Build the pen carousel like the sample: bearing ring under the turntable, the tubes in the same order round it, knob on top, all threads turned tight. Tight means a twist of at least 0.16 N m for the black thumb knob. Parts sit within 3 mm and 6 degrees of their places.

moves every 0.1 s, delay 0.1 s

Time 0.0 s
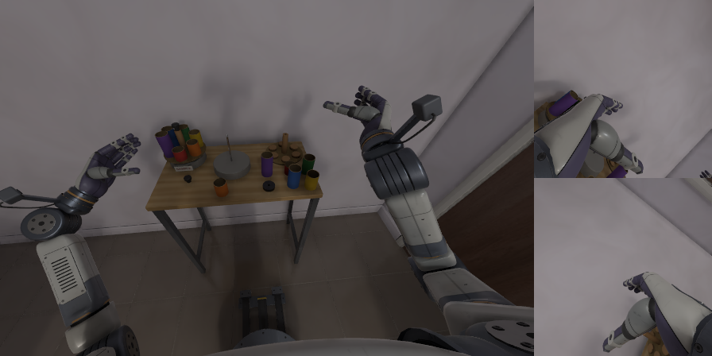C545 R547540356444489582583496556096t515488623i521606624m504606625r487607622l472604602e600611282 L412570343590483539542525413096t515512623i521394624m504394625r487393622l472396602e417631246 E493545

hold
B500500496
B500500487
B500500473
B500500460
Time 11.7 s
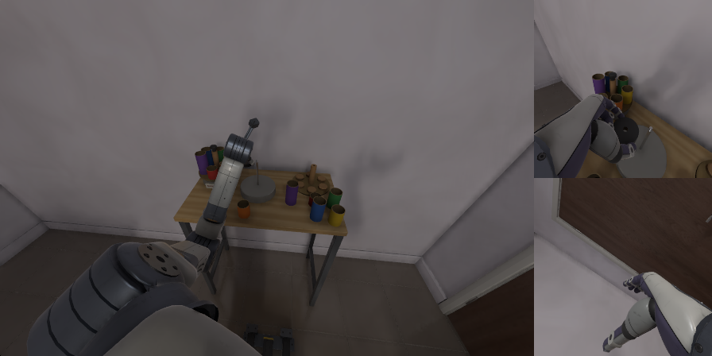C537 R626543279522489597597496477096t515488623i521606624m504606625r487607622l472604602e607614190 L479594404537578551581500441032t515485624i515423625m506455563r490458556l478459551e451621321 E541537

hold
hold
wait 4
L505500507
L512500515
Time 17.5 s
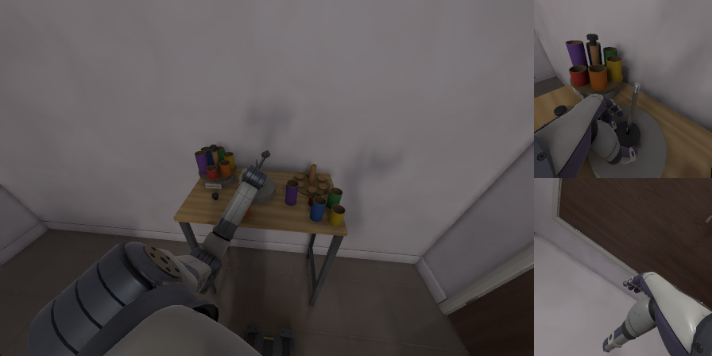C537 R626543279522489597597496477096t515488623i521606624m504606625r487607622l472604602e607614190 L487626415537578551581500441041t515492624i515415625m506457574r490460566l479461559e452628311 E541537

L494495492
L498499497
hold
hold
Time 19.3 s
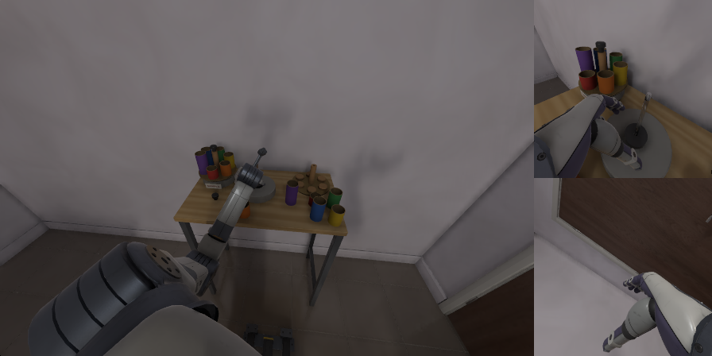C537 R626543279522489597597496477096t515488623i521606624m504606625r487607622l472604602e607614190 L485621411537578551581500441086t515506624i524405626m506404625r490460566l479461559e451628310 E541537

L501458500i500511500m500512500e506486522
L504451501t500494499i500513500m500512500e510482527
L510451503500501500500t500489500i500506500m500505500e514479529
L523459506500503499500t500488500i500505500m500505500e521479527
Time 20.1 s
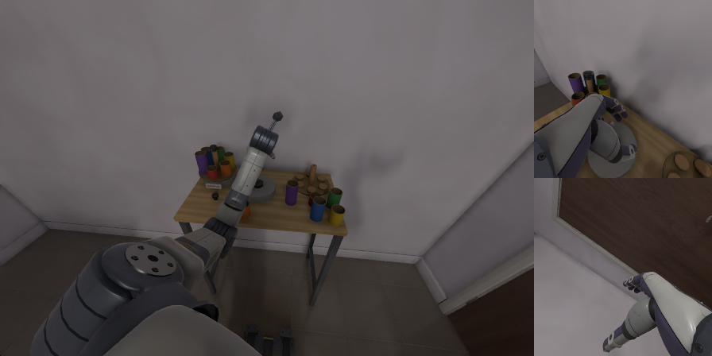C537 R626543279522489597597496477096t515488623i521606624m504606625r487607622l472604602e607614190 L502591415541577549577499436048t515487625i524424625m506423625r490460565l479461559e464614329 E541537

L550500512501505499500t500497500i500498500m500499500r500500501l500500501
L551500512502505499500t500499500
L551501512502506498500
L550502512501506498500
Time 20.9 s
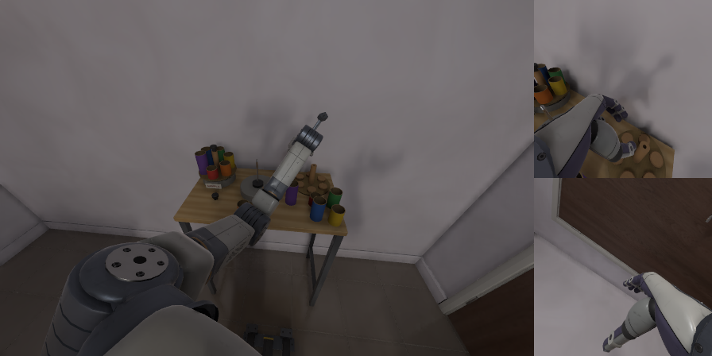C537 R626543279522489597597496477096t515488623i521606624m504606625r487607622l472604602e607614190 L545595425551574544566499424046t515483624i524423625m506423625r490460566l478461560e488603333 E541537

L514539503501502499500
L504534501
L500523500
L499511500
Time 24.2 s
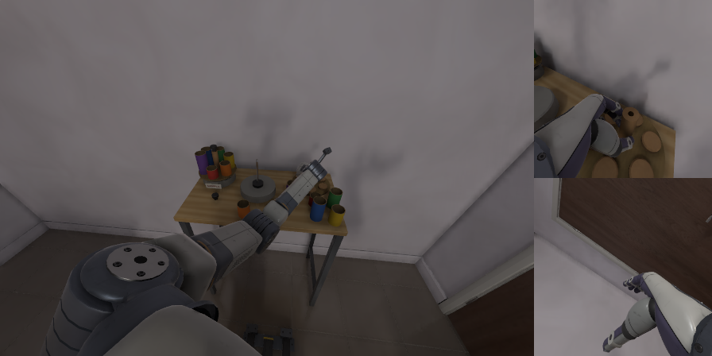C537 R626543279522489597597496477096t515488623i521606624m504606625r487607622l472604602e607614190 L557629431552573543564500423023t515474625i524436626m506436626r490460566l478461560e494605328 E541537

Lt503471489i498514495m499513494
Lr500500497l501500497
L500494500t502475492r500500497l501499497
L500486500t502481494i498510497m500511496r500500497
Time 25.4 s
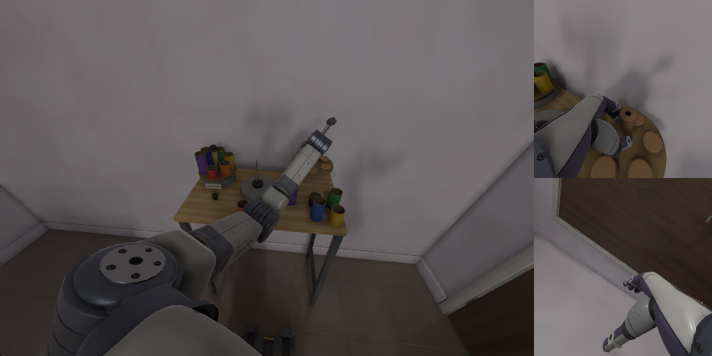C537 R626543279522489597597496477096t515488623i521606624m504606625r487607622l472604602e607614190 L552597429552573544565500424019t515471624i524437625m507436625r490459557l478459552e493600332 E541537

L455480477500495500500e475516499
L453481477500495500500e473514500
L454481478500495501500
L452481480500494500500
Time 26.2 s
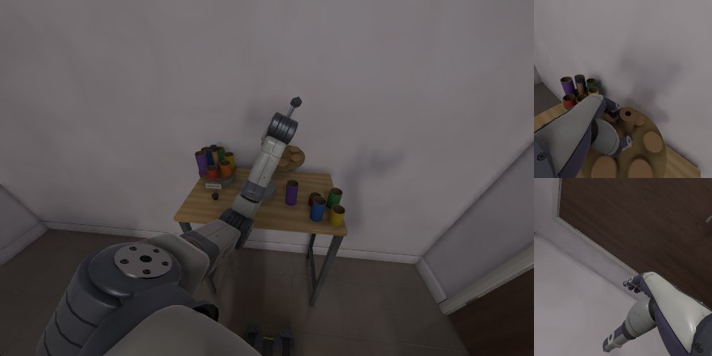C537 R626543279522489597597496477096t515488623i521606624m504606625r487607622l472604602e607614190 L512578412545573551576500435019t515471624i524437625m507436625r490458556l478459551e475608333 E541537

L451490511500495500500e476495507
L459505512500496500500
L472516510
L487519505
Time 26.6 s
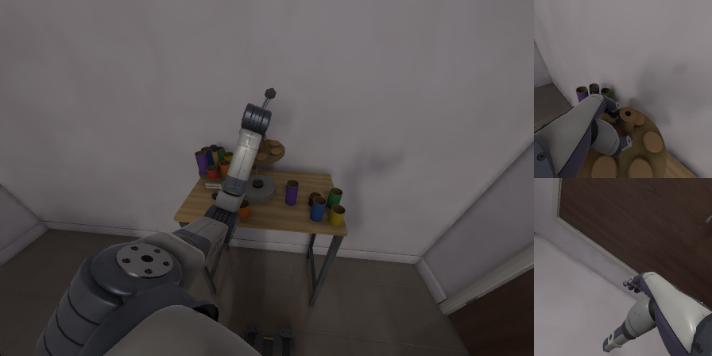C537 R626543279522489597597496477096t515488623i521606624m504606625r487607622l472604602e607614190 L492574416541573554580500440019t515471624i524437625m507436625r490458556l478459551e465607335 E541537

L497516501500499500500
hold
hold
hold
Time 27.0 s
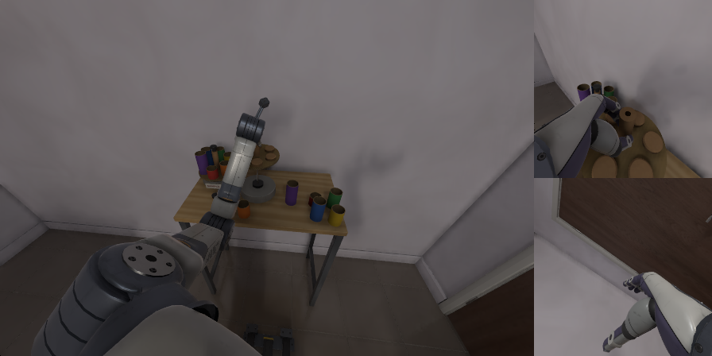C537 R626543279522489597597496477096t515488623i521606624m504606625r487607622l472604602e607614190 L489581417540573555581500441019t515471624i524437625m507436625r490458556l478459551e462611332 E541537

L500500500
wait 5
L500500500498500501500
L501501500496500503500
L501502501496500503500
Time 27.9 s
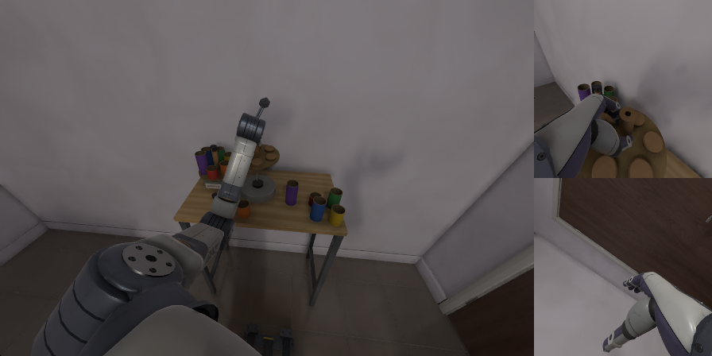C537 R626543279522489597597496477096t515488623i521606624m504606625r487607622l472604602e607614190 L489581417539574554581500441019t515471624i524437625m507436625r490458556l478459551e462611332 E541537

L501503501
L500503500499500501500
L500504499
L500505500
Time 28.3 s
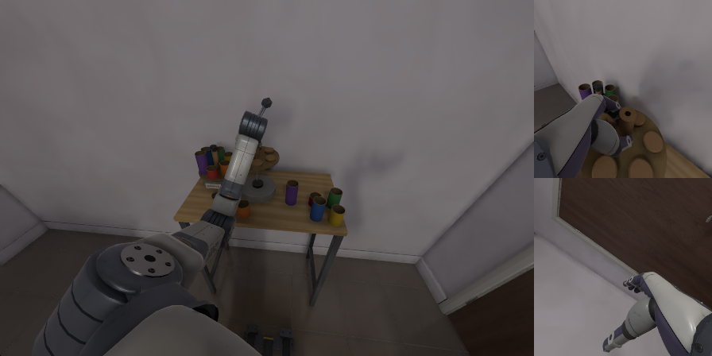C537 R626543279522489597597496477096t515488623i521606624m504606625r487607622l472604602e607614190 L489582417537578551581500441019t515471624i524437625m507436625r490458556l478459551e462609333 E541537

L500505500
L500505500
L500504500
L500504500
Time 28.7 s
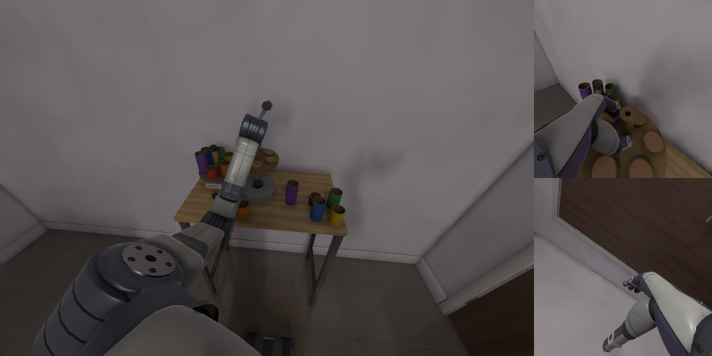C537 R626543279522489597597496477096t515488623i521606624m504606625r487607622l472604602e607614190 L489584417537578551581500441019t515471624i524437625m507436625r490458556l478459551e462611332 E541537

L500504500
L500503500
Lt504472490m499515493r500499499
hold
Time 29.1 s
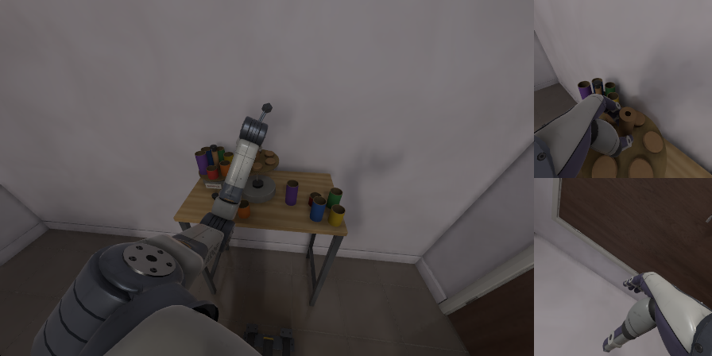C537 R626543279522489597597496477096t515488623i521606624m504606625r487607622l472604602e607614190 L489586417537578551581500441019t515471624i524437625m507436625r490458556l478459551e462612331 E541537

hold
hold
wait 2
L501499499
hold
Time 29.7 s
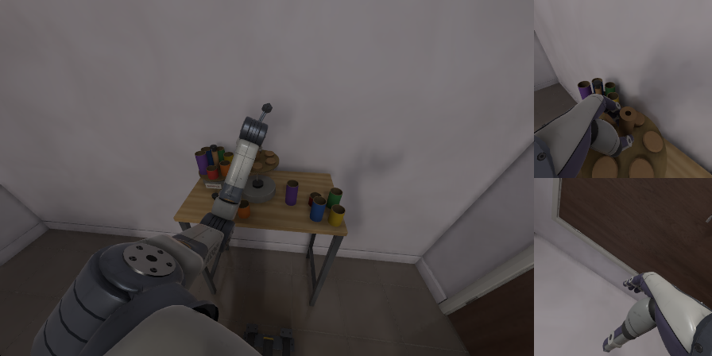C537 R626543279522489597597496477096t515488623i521606624m504606625r487607622l472604602e607614190 L489586417537578551581500441019t516471624i524437625m507436625r490457556l478459551e462612331 E541537

hold
L500500500
L500501500
L500508500
L500517500
L500527500e492514487
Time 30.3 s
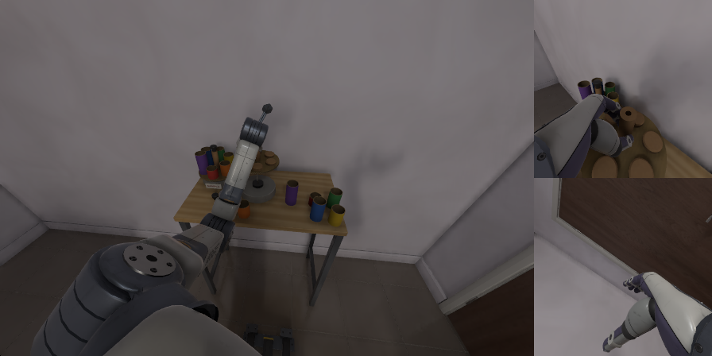C537 R626543279522489597597496477096t515488623i521606624m504606625r487607622l472604602e607614190 L489587417537578551581500441019t516471624i524437625m507436625r490457556l478459551e462612331 E541537

L501541500e490518482
L500540501e491518481
L500538500e493516482
L500535499
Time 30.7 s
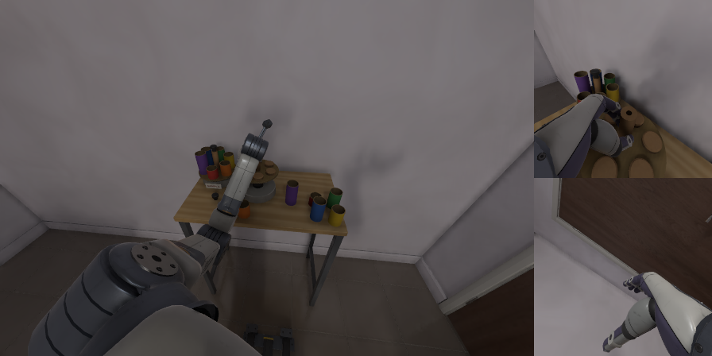C537 R626543279522489597597496477096t515488623i521606624m504606625r487607622l472604602e607614189 L489601417537578551581500441019t516471624i524437625m507437625r490457556l478459551e459619324 E541537

L500530500
L500523500
L500515500
L500507500t501480493i499509497m499512495
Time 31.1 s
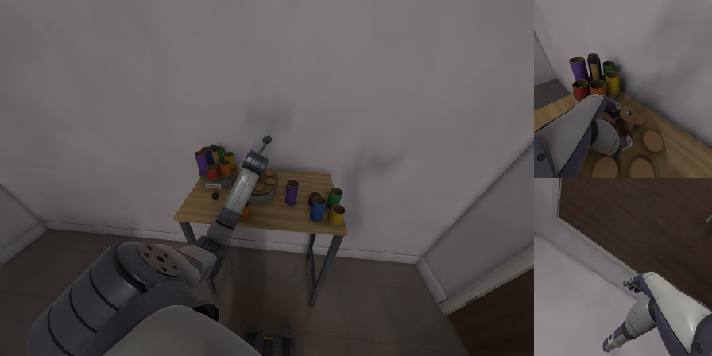C537 R626543279522489597597496477096t515488623i521606624m504606625r487607622l472604602e607614190 L489613417537578551581500441019t516471624i524437625m507437625r490457556l478459551e456624318 E541537

Lt501480494
hold
Li499508498m499511496
hold
hold
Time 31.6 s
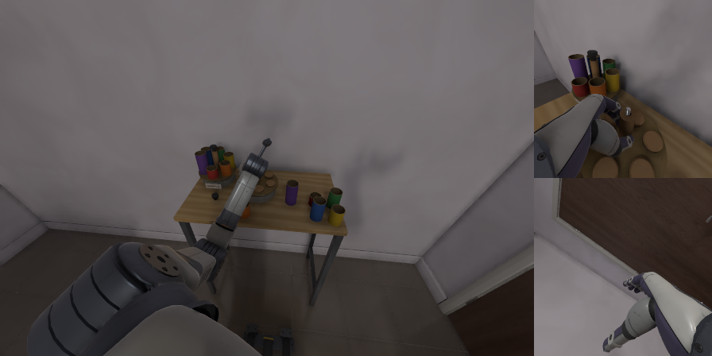C537 R626543279522489597597496477096t515488623i521606624m504606625r487607622l472604602e607614190 L489616417537578551581500441020t516472624i524437625m506437625r490457556l478459551e456625317 E541537

Lt500490498i499504499m500506498
Lt500501500i500501500m501500500
Lt500502500i500498500m500498500
Lt501504500i500496500m500496500
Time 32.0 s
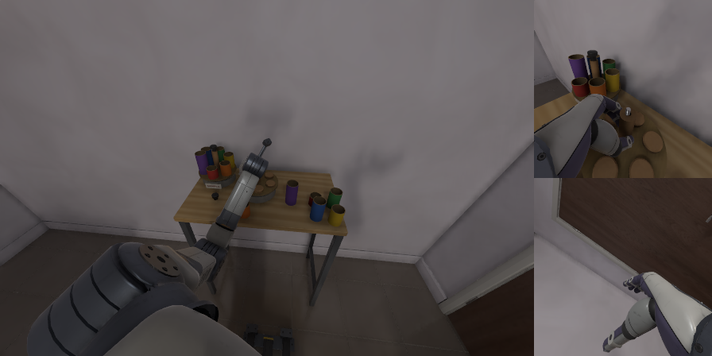C537 R626543279522489597597496477096t515488623i521606624m504606625r487607622l472604602e607614190 L489616417537578551581500441022t515473625i524437626m506436626r490457556l478459551e456624317 E541537

Lt500509499i500489499m500490499r500501502l500501502
Lt500520500i499480500m500481500r500502506l501503503
Li499480500m500481500r500502506l501502505
Lr500503504
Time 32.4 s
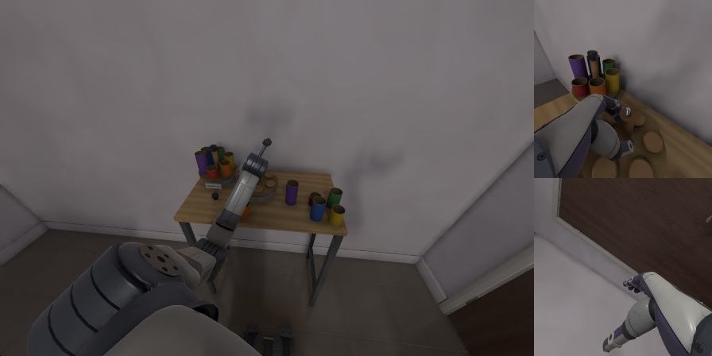C537 R626543279522489597597496477096t515488623i521606624m504606625r487607622l472604602e607614190 L489616417537578551581500441044t516483624i524425625m506425625r490459558l478460553e456624317 E541537

Li500495500r500500504
Lm501499500r500499503l500500502
Lr500499503
Ll500500502
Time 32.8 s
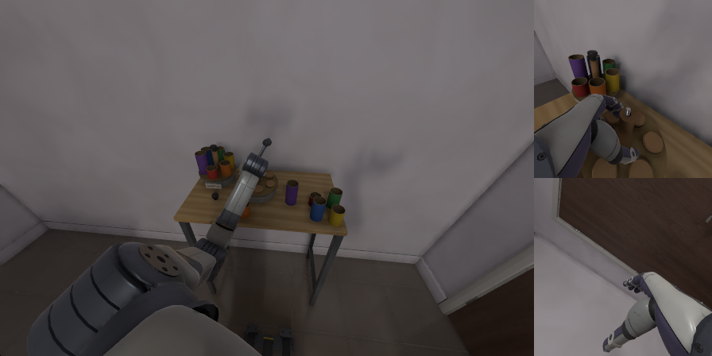C537 R626543279522489597597496477096t515488623i521606624m504606625r487607622l472604602e607614190 L489616417537578551581500441068t516495625i524412626m506412625r490460564l479461557e456624317 E541537

L500495500
L500486500l501500502
L500473500
L500460500e504484520
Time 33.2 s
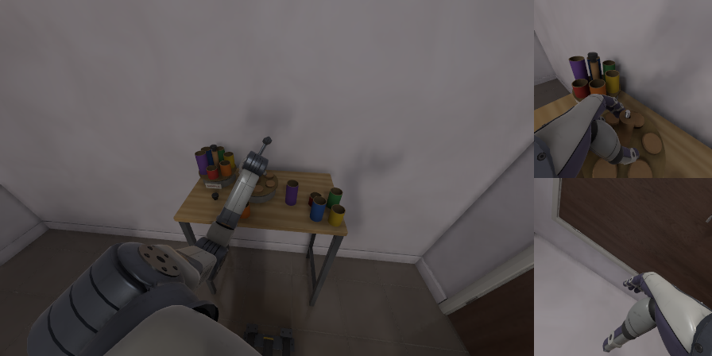C537 R626543279522489597597496477096t515488623i521606624m504606625r487607622l472604602e607614190 L489613417537578551581500441068t515495625i524412626m507412626r490460566l478461559e457624318 E541537

L504452497500501500500e507480523
L510450492500502500500e512479523
L521463485500504500500
L533483476500507500500
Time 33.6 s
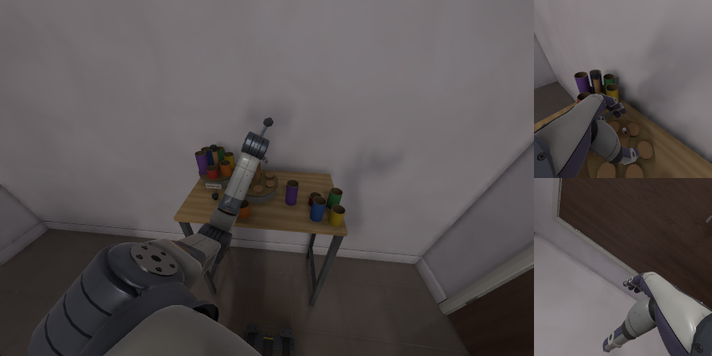C537 R626543279522489597597496477096t515488623i521606624m504606625r487607622l472604602e607614190 L491594416537578551580500440068t516495625i524412626m507413626r490460566l479461560e460616327 E541537

L540504471499509500500
L542516469499509500500e511514484
L541521470500508500500e509515482
L540522471500508500500e509515481
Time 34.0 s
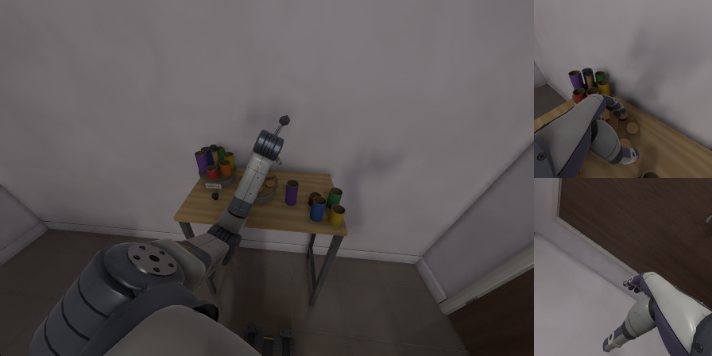C537 R626543279522489597597496477096t515488623i521606624m504606625r487607622l472604602e607614190 L507593404543578546573500432068t516495625i524412626m507413626r490460566l479461560e467618325 E541537

L540522471500508500500e510515480
L540522470500509500500e510513480
L540521470500509499500e510512481
L540521470500508499500e510511482
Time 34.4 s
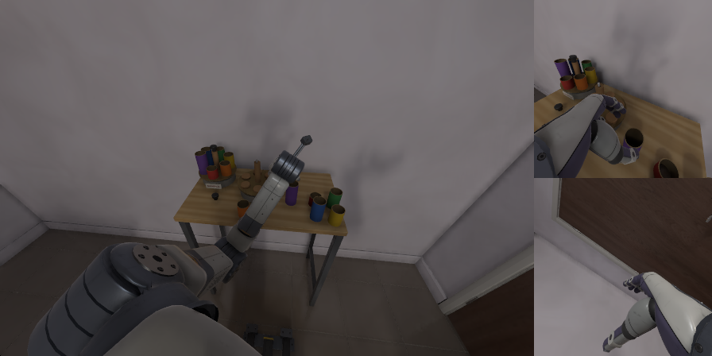C537 R626543279522489597597496477096t515488623i521606624m504606625r487607622l472604602e607614190 L525602390548578540564501423068t516495625i524412626m507413626r490460566l479461560e471625316 E541537

L539521471500508500500e510509483
L537520473500508500500e504505490
L531517477499507500500e499501498
L521512485499505500500e499500500
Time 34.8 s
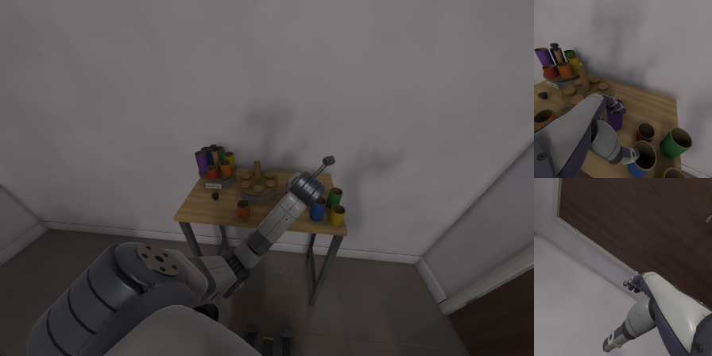C537 R626543279522489597597496477096t515488623i521606624m504606625r487607622l472604602e607614190 L540610379552578535555500417068t516495625i524412626m507413626r490460566l479461560e474628309 E541537

L513507491
L505503496500501500500
hold
hold
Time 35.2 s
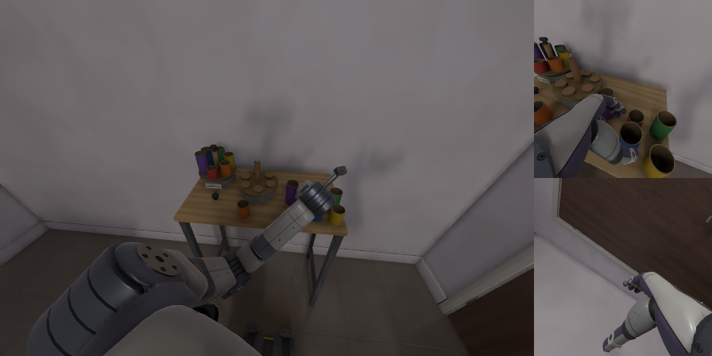C537 R626543279522489597597496477096t515488623i521606624m504606625r487607622l472604602e607614190 L548615373554578532551500414068t516495625i524412626m507413626r490460566l479461560e474628309 E541537

hold
L500500500
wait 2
L503504502
L506510504
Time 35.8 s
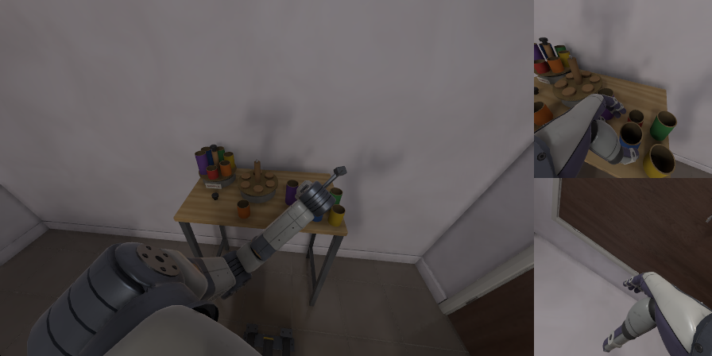C537 R626543279522489597597496477096t515488623i521606624m504606625r487607622l472604602e607614190 L548615373554578532550500414068t516495625i524412626m507413626r490460566l479461560e474628309 E541537

L508517505
L507521504
L504519502
L501513501
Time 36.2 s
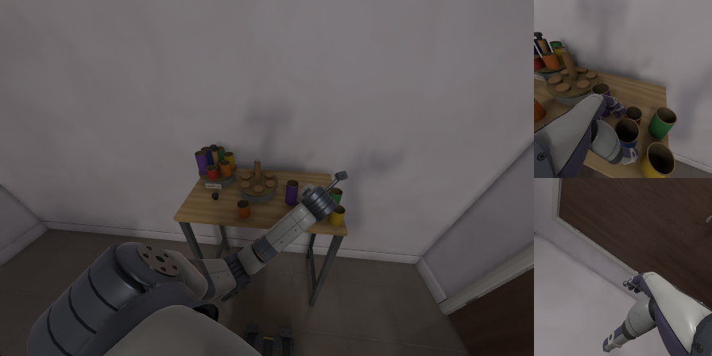C537 R626543279522489597597496477096t515488623i521606624m504606625r487607622l472604602e607614190 L551621375554578532550500414068t516495625i524412626m507413626r490460566l479461560e474629307 E541537

L500507500
hold
hold
hold
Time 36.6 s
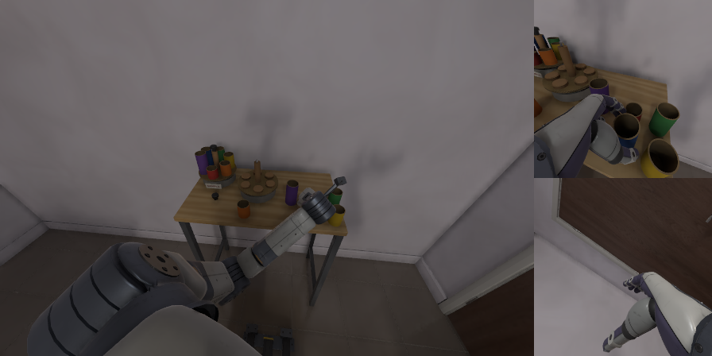C537 R626543279522489597597496477096t515488623i521606624m504606625r487607622l472604602e607614190 L551625375554578532550500414068t516495625i524412626m507413626r490460566l479461560e474630306 E541537

hold
Lt499496500i500504500m500505500
hold
Li500504500m500505500
Lt500497500i500504500m500505500
Lt500497500i500504500m500505500
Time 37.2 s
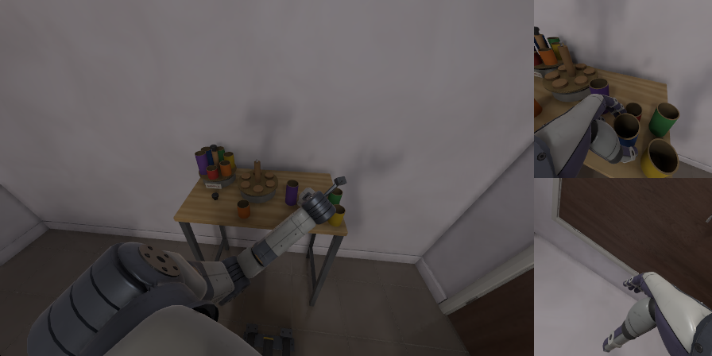C537 R626543279522489597597496477096t515488623i521606624m504606625r487607622l472604602e607614190 L551625375554578532550500414060t515491625i524416626m507417626r490460566l479461560e474630306 E541537

Lt500496500i500505500m500505500
Lt500496500i500505500m500506500
Lt500496500i500505500m500506500
Lt500501500i500506500m500501500
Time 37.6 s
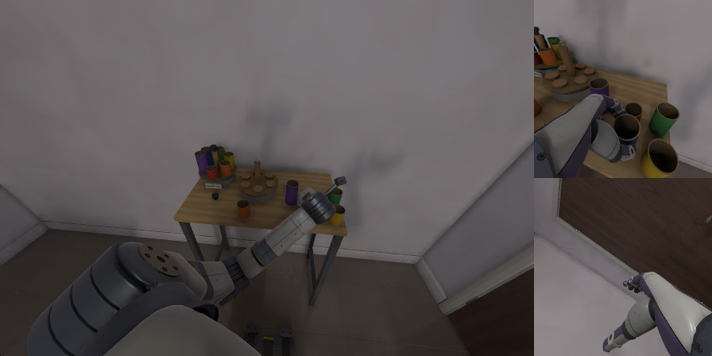C537 R626543279522489597597496477096t515488623i521606624m504606625r487607622l472604602e607614190 L552625375554578532550500414050t515488625i524422626m507423626r490460566l479461560e474630306 E541537

Li500506500
Li500503500
Lt501492499m500504499l500500499
Lt501486499i499503499m500507498r500500497l500500498
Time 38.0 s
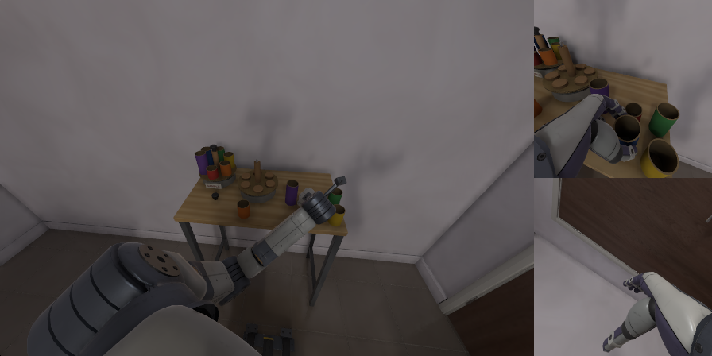C537 R626543279522489597597496477096t515488623i521606624m504606625r487607622l472604602e607614190 L552625375554578532550500414049t515490625i524427626m507424626r490460566l479461560e474630306 E541537

Lt501483498i499506499m499508498l501500497
L498496500i499507498r500500497
L493489501500499500500t501484498i499509498m500509498r500500497l501499497
L482484503500497500500m500509498e494497507
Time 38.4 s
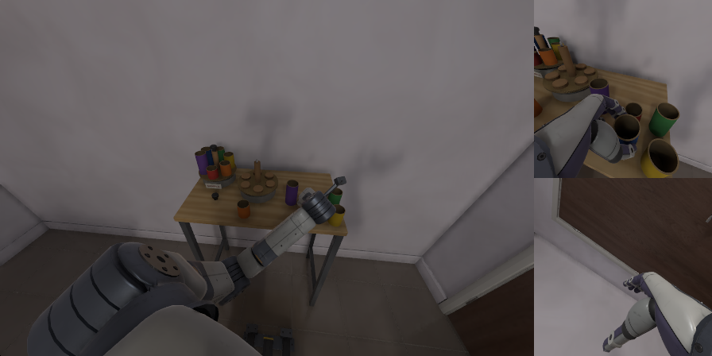C537 R626543279522489597597496477096t515488623i521606624m504606625r487607622l472604602e607614190 L551624375554578532550500414045t515486624i524426626m506426625r490460563l479461557e474630306 E541537

L468482504500494500500r500500497l500500498e486498507
L456482506500492500500r500500497l500500498
L451484506500492500500
L449484507500491500500t500484498r500499497l500499498
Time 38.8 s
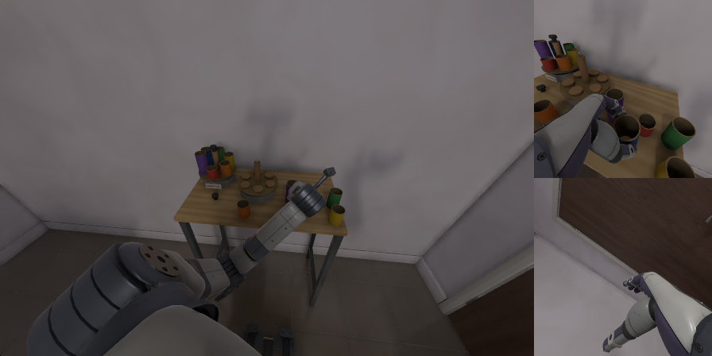C537 R626543279522489597597496477096t515488623i521606624m504606625r487607622l472604602e607614190 L541618376552578535556500417045t515487624i523427625m506427625r490460560l479460554e468630308 E541537

L449484508500491500500e477498505
L450484510499491500500e478496507
L450484513500490500500r500499499l500499499e480495508
L453484519500490501500e483493510
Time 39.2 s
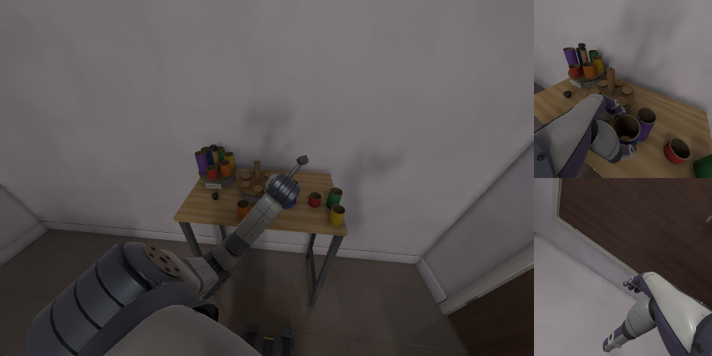C537 R626543279522489597597496477096t515488623i521606624m504606625r487607622l472604602e607614190 L516610380547578542567499426045t515487624i523427625m506427625r490459557l479460552e458629310 E541537

L457484526500491501500e487490513
L462485532500491500500r499499499e491488516
L469488535500492500500e494488517
L477494531500494500500
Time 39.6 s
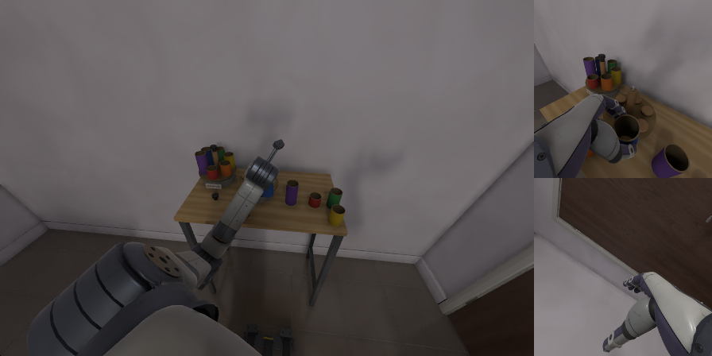C537 R626543279522489597597496477096t515488623i521606624m504606625r487607622l472604602e607614190 L497603391540578548577500436045t515487624i523427625m506427625r490458556l478459551e452626315 E541537

L486503521500496500500
L494507509
L498504503
L500501500501499501500
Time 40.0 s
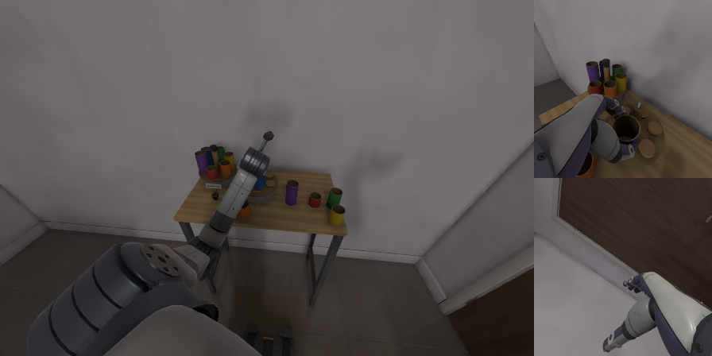C537 R626543279522489597597496477096t515488623i521606624m504606625r487607622l472604602e607614190 L490603401538578550581499441045t515487624i523427625m506427625r490458556l478459551e451623318 E541537

hold
L500500500500500500500
L500500500
hold
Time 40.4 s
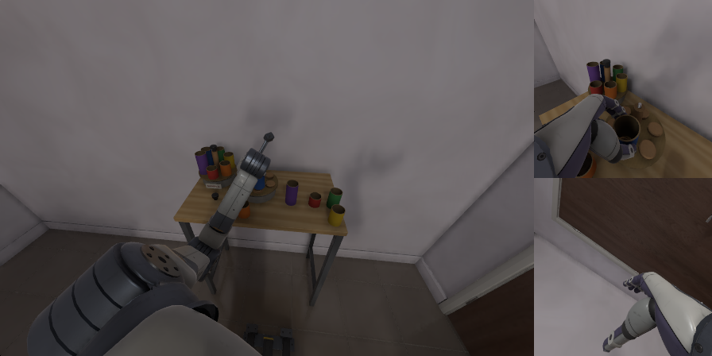C537 R626543279522489597597496477096t515488623i521606624m504606625r487607622l472604602e607614190 L490604401537578551581500441045t515487624i523427625m506427625r490458556l478459551e451624318 E541537

hold
L497504501
L495507501
L496509501
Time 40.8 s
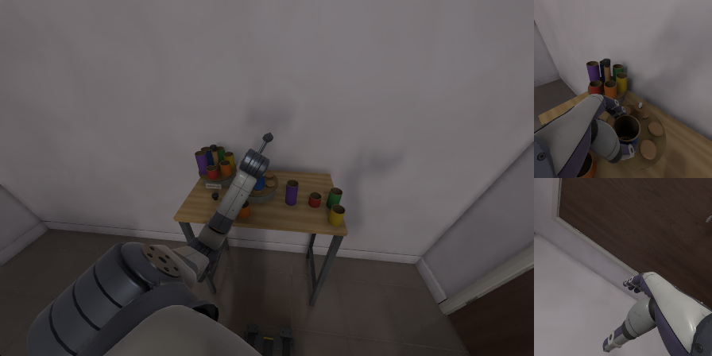C537 R626543279522489597597496477096t515488623i521606624m504606625r487607622l472604602e607614190 L489605401537578551581500441045t515487624i523427625m506427625r490458556l478459551e451624317 E541537

L499510500
L500511500
L500510500
hold
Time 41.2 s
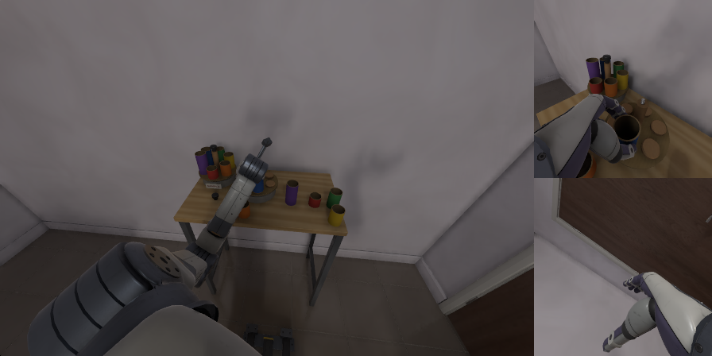C537 R626543279522489597597496477096t515488623i521606624m504606625r487607622l472604602e607614190 L489609401537578551581500441045t515487624i523427625m506427625r490458556l478459551e449625315 E541537

L500501500
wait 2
Lt500492499i500504499m500504499
Lt501500500i500501500m500501500
Lt500502500i500498500m500498500
Lt500503500i500495500m500496500
